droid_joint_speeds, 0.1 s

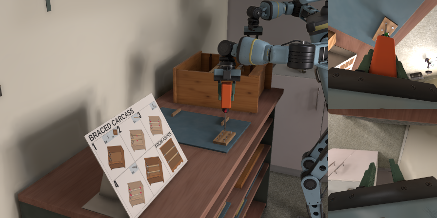R joints 138 59 -114 103 -78 89 -59, 473 -352 219, 1 -5 -100, 98 19 0, 34. L joints 127 70 -109 94 -102 99 -59, 460 539 184, -6 36 -93, -99 -17 0, 42. Torso joints 464. Base. Camera 171 2102 750, 32 -88 -36, -94 -33 -2

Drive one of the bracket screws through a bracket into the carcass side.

[0.00, 0.00, 0.00, 0.00, 0.00, 0.00, 0.00, 0.69, 0.09, 0.00, 0.07, 0.00, 0.03, 0.15, -0.05, 0.71, 0.000, 0.000, 0.000, 0.00]
